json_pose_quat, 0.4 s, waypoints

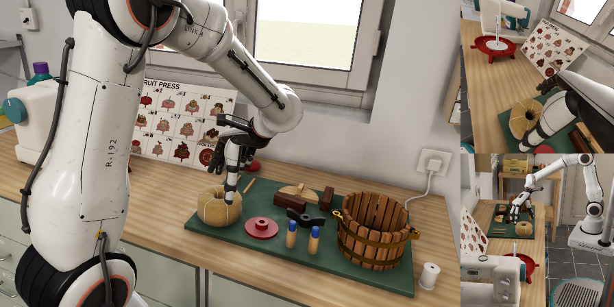R 517 203 123, -22 14 -96, 50 86 1, 136, tips 21 -16 175, 33 144 178, 9 141 178, -14 57 94, -31 55 85. Base. Camera -47 -375 582, 65 63 -42, 71 -71 3
{"arm": {"position": [0.517, 0.203, 0.123], "rotation": [0.126, -0.258, -0.957, -0.040], "gripper": 0.136, "thumb": [0.021, -0.016, 0.175], "index": [0.033, 0.144, 0.178], "middle": [0.009, 0.141, 0.178], "ring": [-0.014, 0.057, 0.094], "little": [-0.031, 0.055, 0.085]}, "base": [0.000, 0.000, 0.000]}

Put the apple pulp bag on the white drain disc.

{"arm": {"position": [0.516, 0.203, 0.113], "rotation": [0.126, -0.259, -0.957, -0.041], "thumb": [0.022, -0.015, 0.176], "index": [0.033, 0.149, 0.177], "middle": [0.009, 0.149, 0.178], "ring": [-0.014, 0.057, 0.093], "little": [-0.030, 0.055, 0.085]}}
